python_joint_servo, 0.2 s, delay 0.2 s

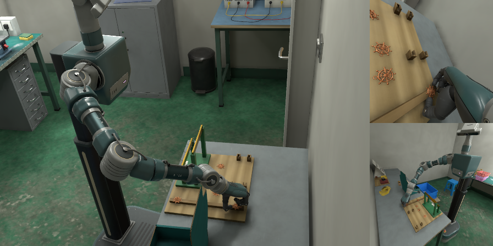R joints 66 35 -102 73 63 -23 3, 621 -105 800, 13 -12 -98, 66 75 0, 19, tips 17 22 106, 17 69 108, 6 43 74, -10 40 66, -21 39 60. Torso joints 782. Base. Camera 956 -1072 1938, -38 72 -58, 91 40 -10
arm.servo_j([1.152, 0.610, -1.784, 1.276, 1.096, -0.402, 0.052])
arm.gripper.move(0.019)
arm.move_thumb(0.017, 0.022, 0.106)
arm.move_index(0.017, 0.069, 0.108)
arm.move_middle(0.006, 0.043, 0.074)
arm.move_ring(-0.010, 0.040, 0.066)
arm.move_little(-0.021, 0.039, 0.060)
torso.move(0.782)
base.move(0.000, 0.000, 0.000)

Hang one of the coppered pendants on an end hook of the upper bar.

arm.servo_j([1.157, 0.615, -1.782, 1.286, 1.097, -0.408, 0.054])
arm.gripper.move(0.004)
arm.move_thumb(0.018, 0.039, 0.101)
arm.move_index(0.020, 0.052, 0.100)
arm.move_middle(0.006, 0.043, 0.069)
arm.move_ring(-0.010, 0.040, 0.061)
arm.move_little(-0.020, 0.039, 0.056)
